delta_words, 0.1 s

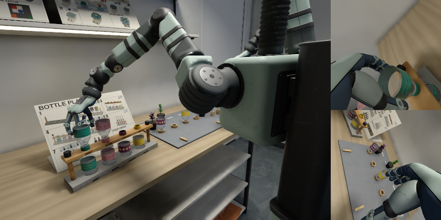R 372 85 903, 0 100 1, -96 -1 28, 81, tips 13 -10 103, 18 89 104, 3 90 105, -11 90 102. L -313 216 569, 0 100 -1, 59 1 81, 66, tips 12 0 104, 20 -78 105, 5 -78 106, -8 -34 55. Base. Camera 1218, -2 28 96, 100 5 0

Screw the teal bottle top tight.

R right 0 tipaway 0 L right 0 ccw 28 close 1i500499500m500500500r500500499 B500500500
